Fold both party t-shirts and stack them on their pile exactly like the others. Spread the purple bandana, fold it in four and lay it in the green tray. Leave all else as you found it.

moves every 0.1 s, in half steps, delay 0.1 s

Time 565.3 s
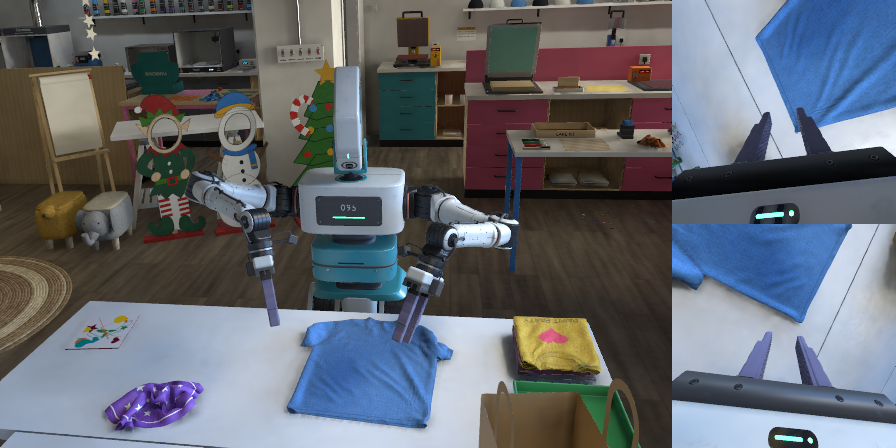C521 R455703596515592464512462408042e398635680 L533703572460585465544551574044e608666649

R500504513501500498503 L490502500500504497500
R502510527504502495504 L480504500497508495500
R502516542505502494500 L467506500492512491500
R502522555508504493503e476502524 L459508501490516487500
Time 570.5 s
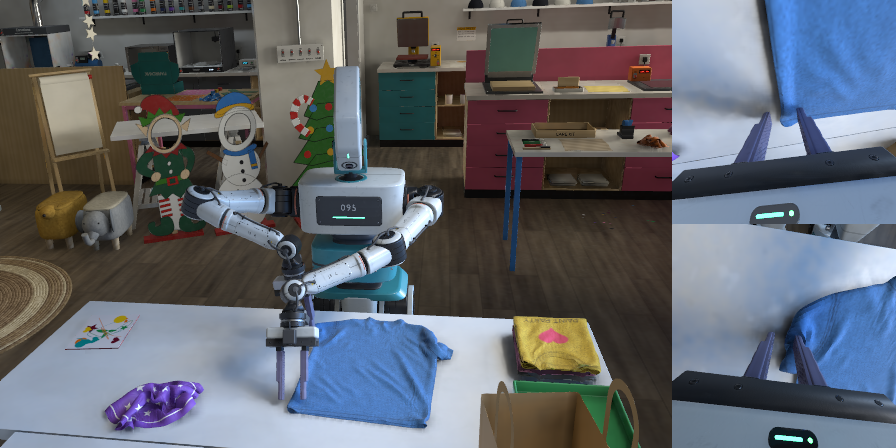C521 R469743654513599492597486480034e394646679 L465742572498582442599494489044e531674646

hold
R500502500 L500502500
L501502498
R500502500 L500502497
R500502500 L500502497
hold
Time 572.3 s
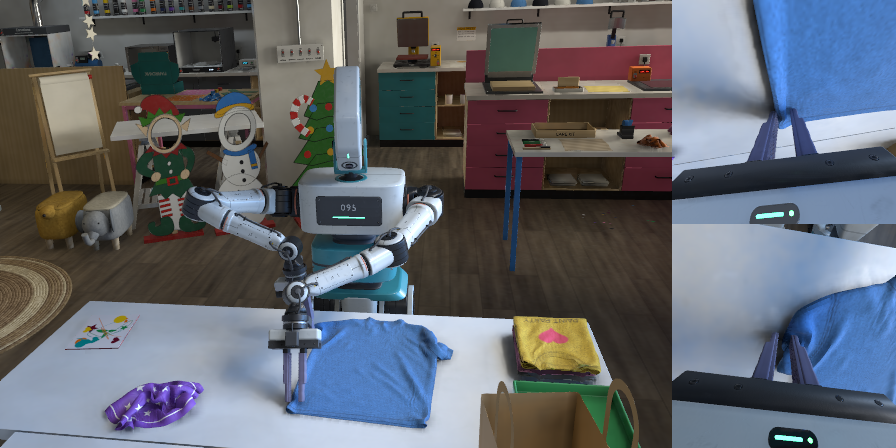C521 R470744654513599491597486480021e395647678 L467743571498582442599494489022e533675646

R504502498500500500497 L506506499500500500495
R503502500 L506506499
R503502500500500500493 L506506499503500500494
R506502499500500500493 L508506499503500500494
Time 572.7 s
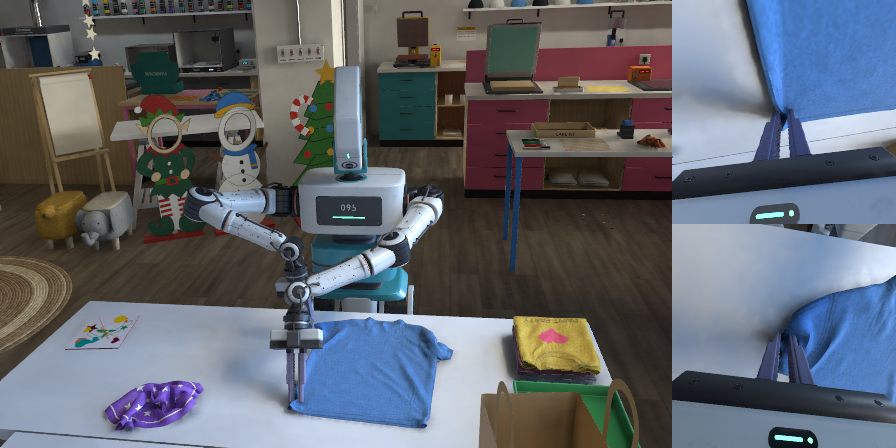C521 R471744654513599491597486480014e396647677 L468743571498581442599494489012e534675645

R507502498500500500495 L508506499
R504502498 L507506498
hold
hold
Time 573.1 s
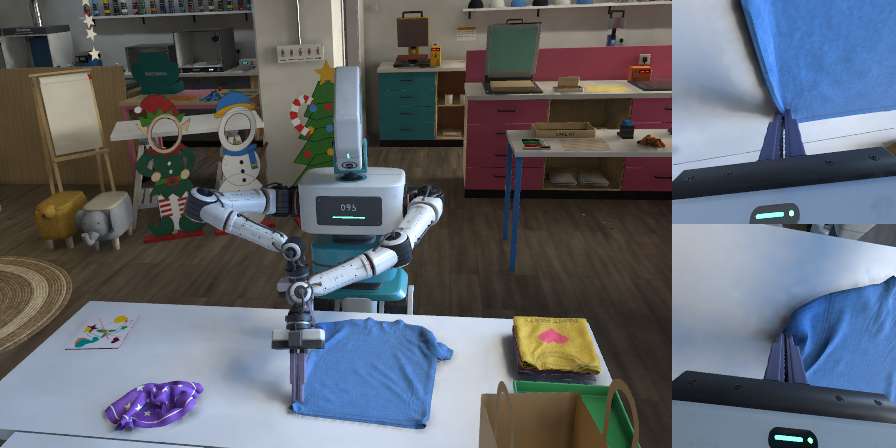C521 R472744654513599491597486480002e397647676 L469743570498582442599494489004e535674644

R500504500
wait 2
R500498500 L502504501
R497490500 L500498500502500501500
R493482502 L499492502502502504500
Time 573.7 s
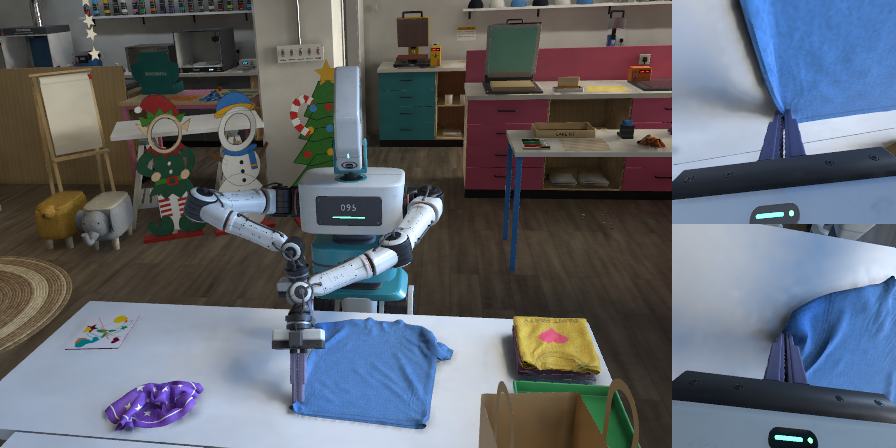C521 R472744654513599491597486480002e397647676 L469743571498582443599495489004e535674644

R489476504 L498486503502504507500
R482476506 L495484503504504508500
R476480512500500503500 L489488504504506508500
R472486513 L485492506502506507500
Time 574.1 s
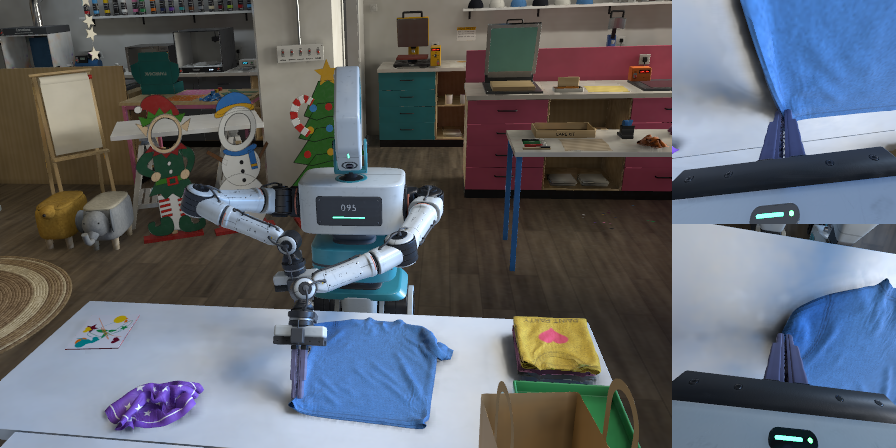C521 R469739655513599491597486480002e394645680 L468740571492583445599500486004e539673643

R469492514500498503500 L484494508502506507500
R468496515502498504500 L482498506502504507500
R466498514502498504500 L482500506502504507500
R469498514500498503500 L483500509503504505500
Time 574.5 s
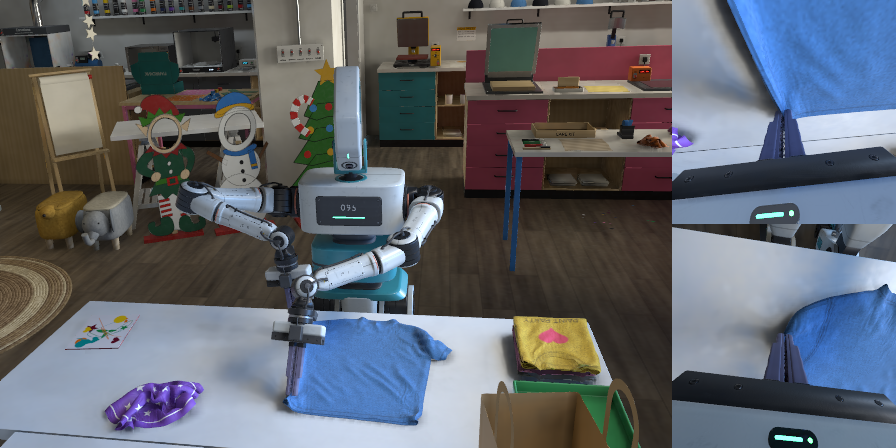C521 R462737658510599492597488481002e389645686 L464739573486583447598505482004e541673642

R473498512500498503500e480498525 L485498506502502504500
R480500510e489496517 L486500505500502503500
R485500506 L490500503
hold
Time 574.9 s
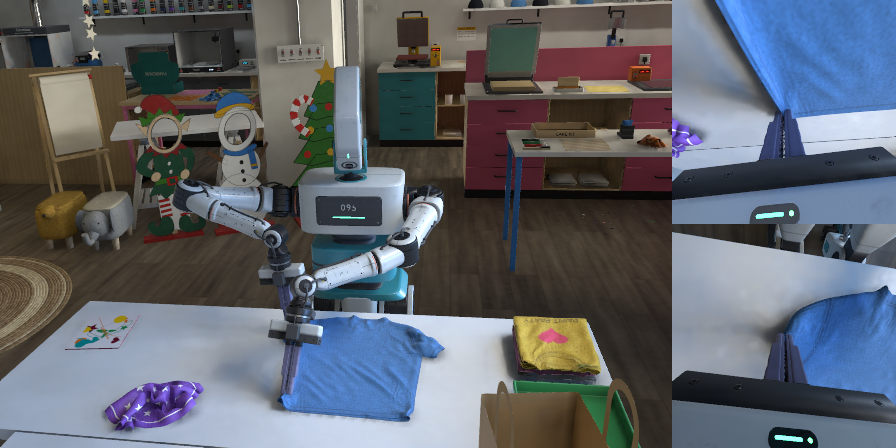C521 R457737660509599492598489482002e385645691 L461739574482584448598508480004e540673642

hold
hold
hold
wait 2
R492500504 L493502502500502503500
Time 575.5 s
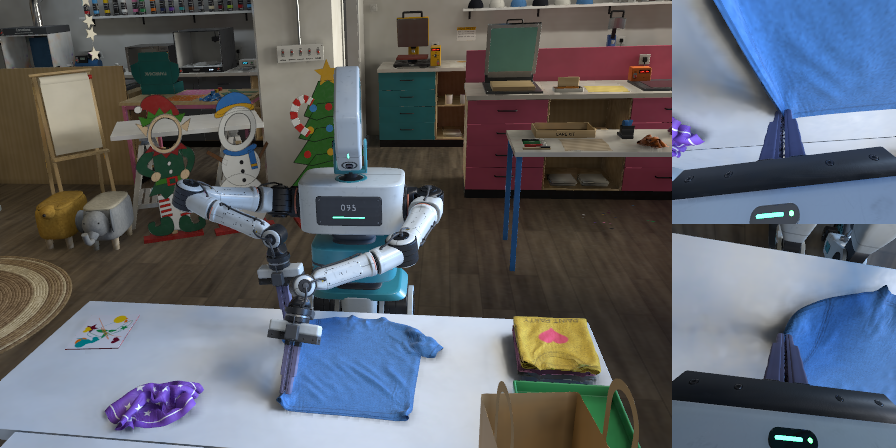C521 R456737661509599492598490482002e384645692 L461739574482584448598508480004e540673642

R482502506500498500500 L485502506501504506500
R473502509 L475502509503506510500
R466500511502498501500 L470500509504506511500
R460500515503498502500 L464502510504508511500
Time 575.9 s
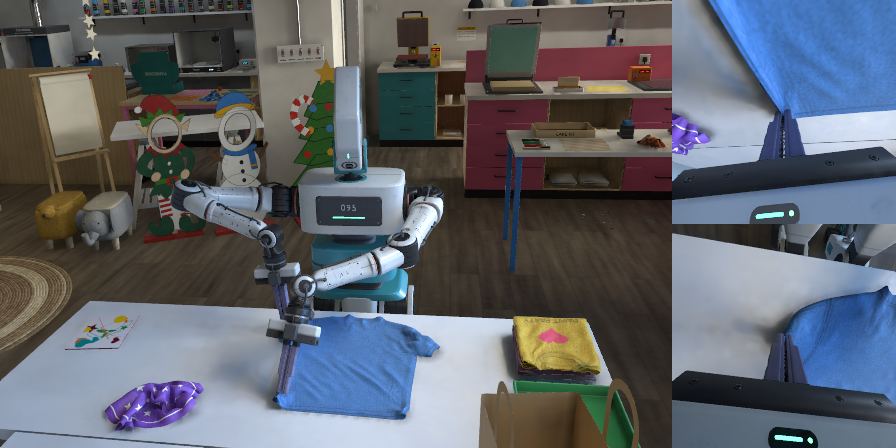C521 R453737662509599492598489483002e381646696 L458739575477583449597513478004e540674642

R458502515 L459502514505508514500
R455502515503500502500e471530551 L459502514503508515500
R452502516502498504500 L459500514503508515500
R453502514502498504500 L459502514505510514500
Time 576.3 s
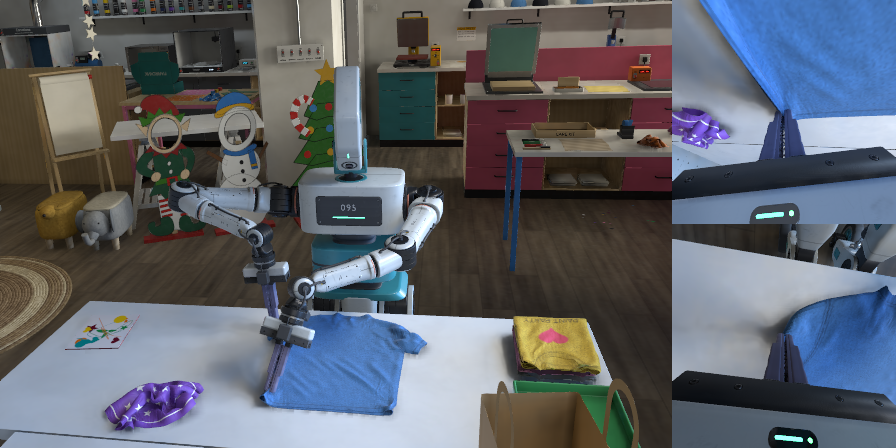C521 R443737665508599494598491483002e375651707 L449739578467582454593523473004e539676643

R455500515 L460502515505510514500
R459500514 L462500513503508512500
R465502513502498501500 L466500511503506512500
R471502511503498502500 L475500509503506510500
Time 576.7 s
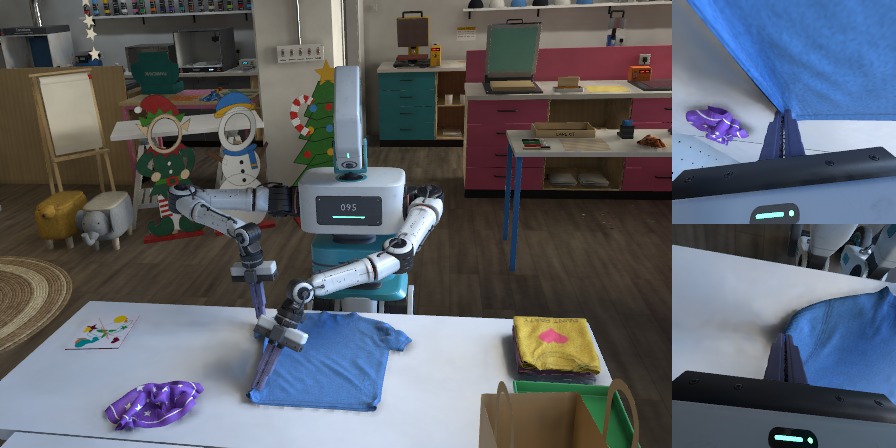C521 R434737668507600495598492484002e372656719 L441740581455580459589533467004e536679645

R479500507 L483500505502504507500
R490500503
R496500502
hold
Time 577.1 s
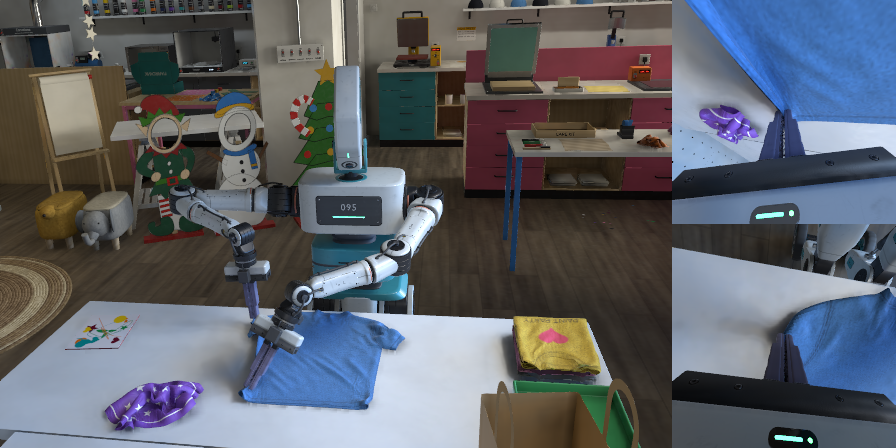C521 R429737670506600496599493485002e371659724 L436740583450578462586538466004e535681646

hold
hold
R506492499 L501498498
R510480497500500503500 L503494500
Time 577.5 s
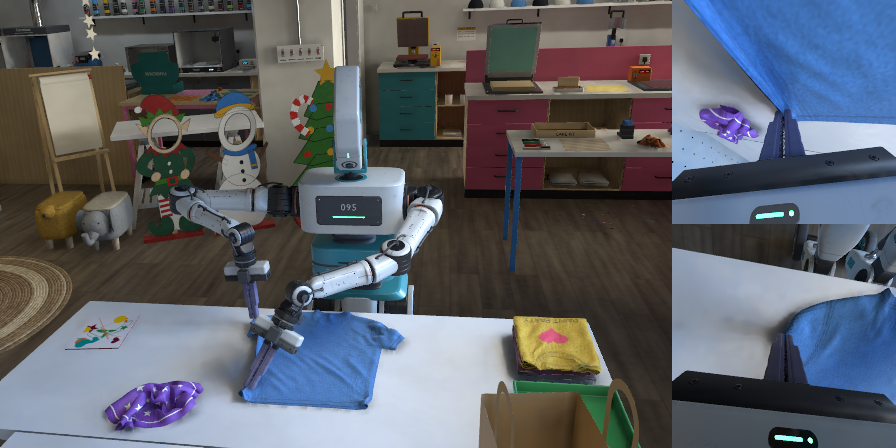C521 R429737670506600496599493485002e371659724 L437740583450578462586538465004e535681645

R515470497 L506490499502502501500
R521464499502500504500 L508486499
R528460497501500506500 L512486497502500501500
R535458494501500506500 L514486498502502504500
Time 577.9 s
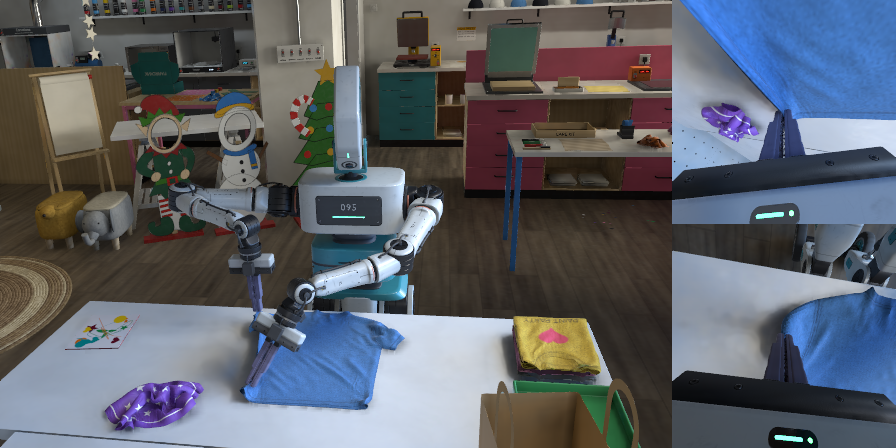C521 R433730670503600496599496485002e372655719 L438737583449578463585539465004e537680645

R538462494502500507500 L515486497502502504500
R543466493502500507500 L517488498502502504500
R546470493502500507500 L517490498502504504500
R548474494501500506500 L518492496502504507500e531496489
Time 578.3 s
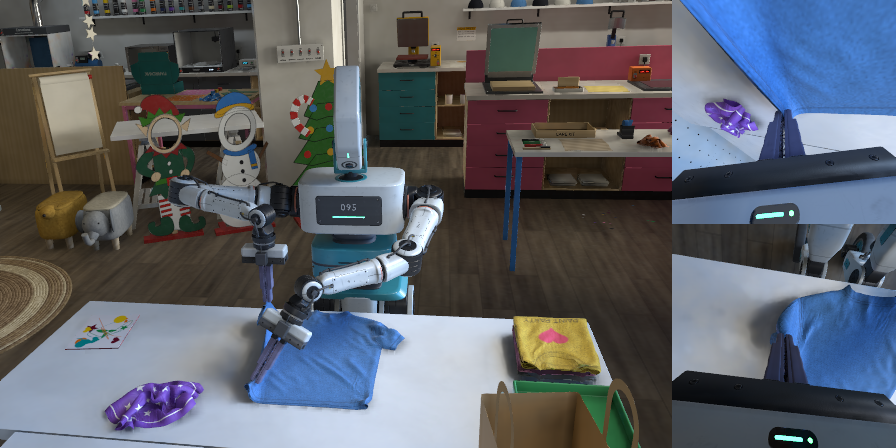C521 R442722668498600497599502485002e377646707 L442735582446577465584542464004e543680642

R549476493501500506500e546454445 L518494496502502507500e533498490
R552478492501500506500 L520494498502502507500
R553484494501500506500 L520496498503504505500
R553488494501500506500 L520496498502504504500
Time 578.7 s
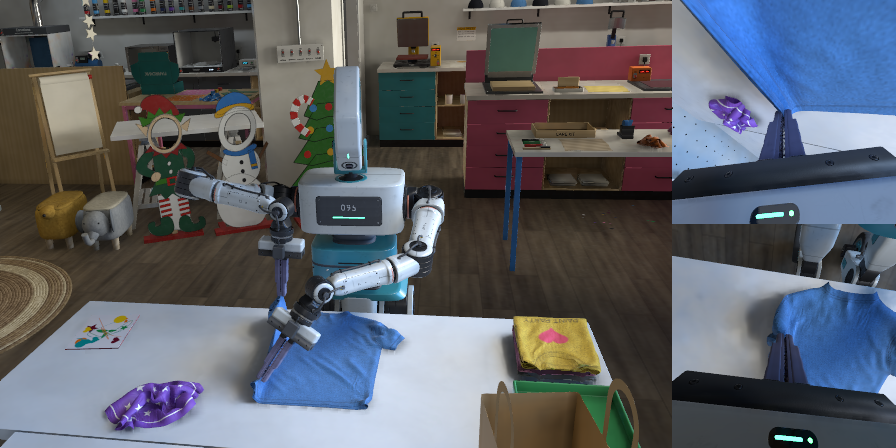C521 R453717666492600498599507485002e387636693 L446733582442575468581547463004e550680640

R553494494502500507500 L520496498501504506500
R555498492502500507500 L520498498502504507500
R555506492501500506500e570480453 L520502498502504507500
R552512492499500507500 L520504498502502507500
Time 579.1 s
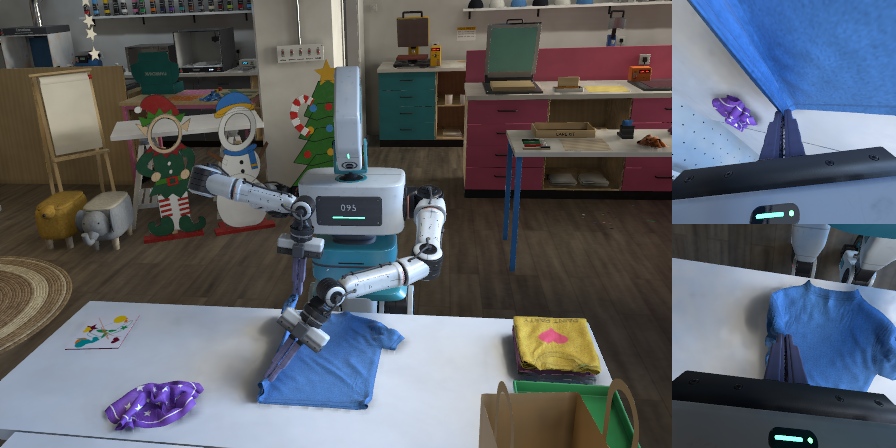C521 R465716665487599499598513485002e401631681 L450732581438573471577551462004e556682640

R552516492499500507500 L520504498502502507500
R552520492501500506500 L518506496502504504500
R549522493501500506500 L518508496502504504500
R548524494501500508500 L518508496502504507500
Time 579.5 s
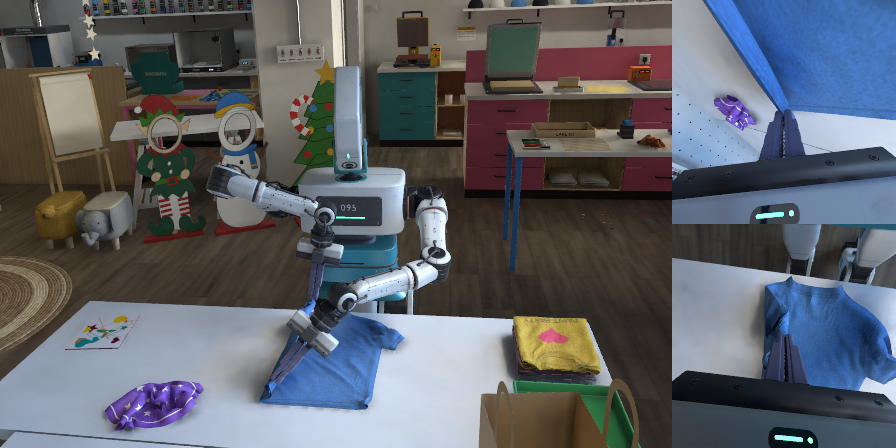C521 R477720663481598500597519485002e417629671 L454734580434570473574554461004e561684640

R546528493501500508500e573506471 L517508498502502507500
R543534493501500508500 L517510498502502504500
R539538495501500506500 L514510498502502504500
R535540494501500506500 L515514497
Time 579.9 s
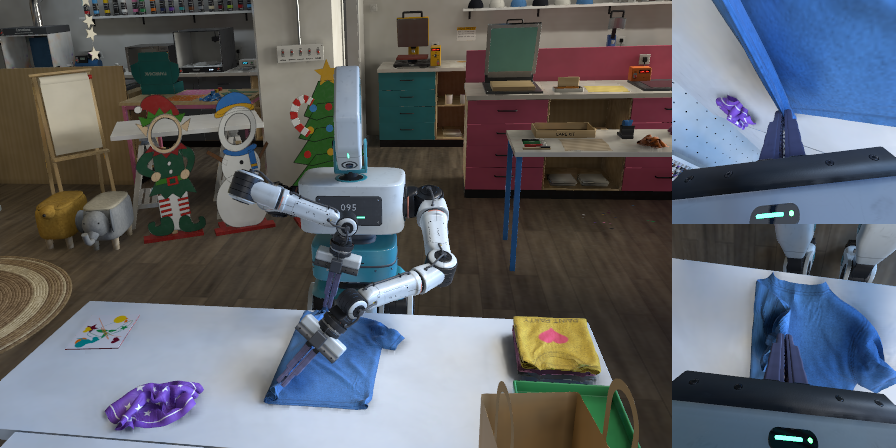C521 R487727661474597501595526485002e433631664 L458735580431568476571558460004e565687640

R529540495501500506500 L511512499502502501500
R522538497501500506500 L508510499502502501500
R517530498499500504500 L508510499502500501500
R511522499 L506506499502500501500
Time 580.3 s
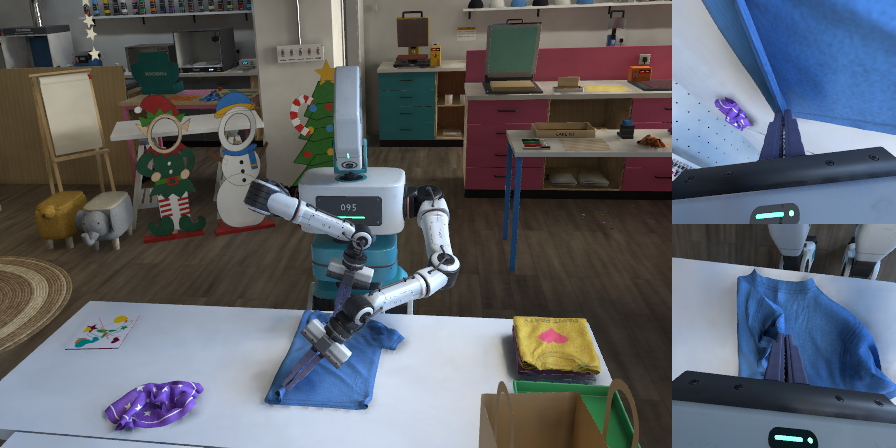C521 R493735660470595502594530485002e444637659 L461738579430567477570559460004e567689641

R506512499
R503502500500500500500 L500502500
hold
hold
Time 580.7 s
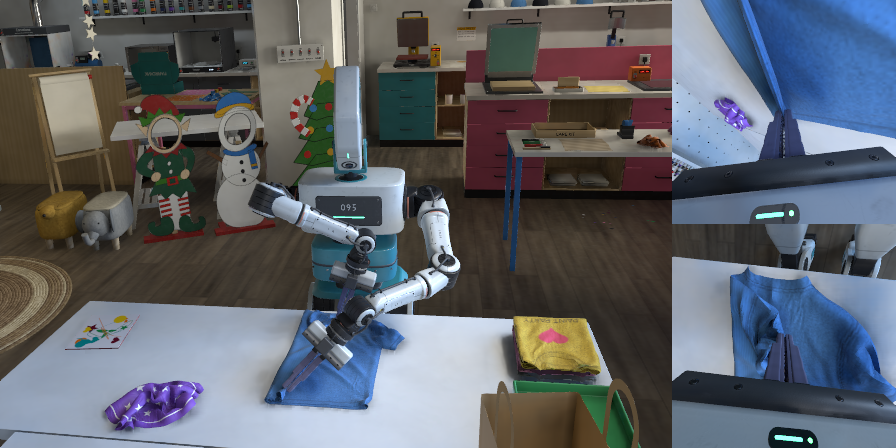C521 R494737660469595501594531485002e447639659 L461739579429567478570560460004e568690641

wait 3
R500500500500500500518 L500500500500500500515
Re503494502
hold
R499500502
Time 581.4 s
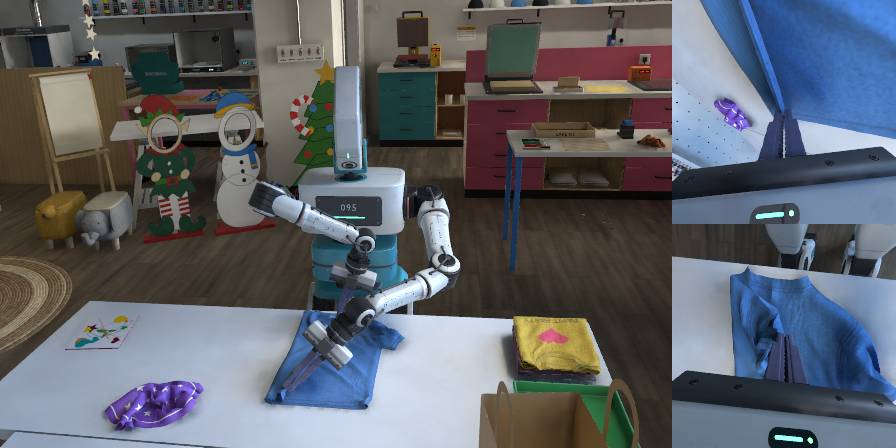C521 R494737660469595501594531485008e448639659 L461739579429567478570560460015e568690641

hold
hold
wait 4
R506500499500500500503 L506498499
R515498497 L514492498
